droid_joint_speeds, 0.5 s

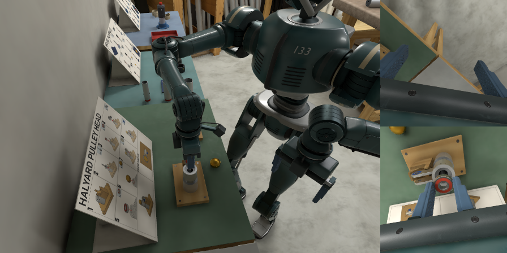R joints 89 14 -90 82 -90 90 -80, 487 -14 173, -1 0 -100, 53 85 0, 30. L joints 92 66 -84 128 -84 95 -118, 350 248 214, -1 -1 -100, 0 100 -1, 110. Torso joints 410. Base. Camera 773 333 746, -46 -55 -69, -75 66 -2

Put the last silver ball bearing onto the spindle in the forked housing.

[-0.06, -0.01, -0.04, 0.00, -0.06, -0.06, 0.00, 1.00, 0.00, 0.00, 0.00, 0.00, 0.00, 0.00, 0.00, 0.00, 0.000, 0.000, 0.000, 0.000]
